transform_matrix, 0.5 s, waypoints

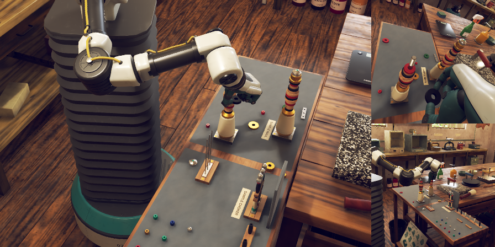R 422 -408 1070, -14 13 -98, 78 63 -2, 15, tips 17 25 107, 17 66 108, 7 45 64, -10 42 57, -22 42 52. Base. Camera 332 -1408 1895, -4 74 -67, 100 6 1
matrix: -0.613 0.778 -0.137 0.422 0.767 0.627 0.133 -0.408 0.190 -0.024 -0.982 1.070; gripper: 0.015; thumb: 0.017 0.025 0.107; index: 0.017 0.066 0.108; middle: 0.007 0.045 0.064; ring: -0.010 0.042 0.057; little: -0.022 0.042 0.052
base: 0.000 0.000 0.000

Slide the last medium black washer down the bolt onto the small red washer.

matrix: -0.718 0.685 -0.123 0.423 0.674 0.728 0.121 -0.353 0.172 0.004 -0.985 1.117; gripper: 0.012; thumb: 0.016 0.026 0.106; index: 0.017 0.062 0.106; middle: 0.007 0.045 0.065; ring: -0.010 0.042 0.058; little: -0.021 0.041 0.052
